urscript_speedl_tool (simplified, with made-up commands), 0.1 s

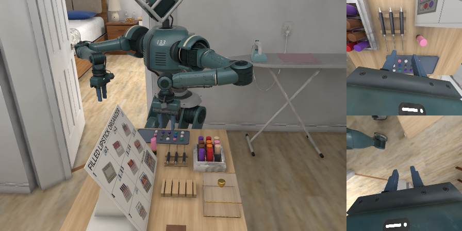R -378 587 1406, 0 100 -1, -36 -1 -93, 33. L -34 602 1112, 1 100 1, -95 0 31, 42. Base. Camera 736, -1 44 90, 100 1 0

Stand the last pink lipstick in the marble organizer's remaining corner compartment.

right: speedl(in_tool([0.000, 0.000, 0.000, 0.00, 0.00, 0.00]), a=5)
right: rq_move(179)
left: speedl(in_tool([0.000, 0.000, 0.000, 0.00, 0.00, 0.00]), a=5)
left: rq_move(159)
set_base([0.000, 0.000, -0.35])
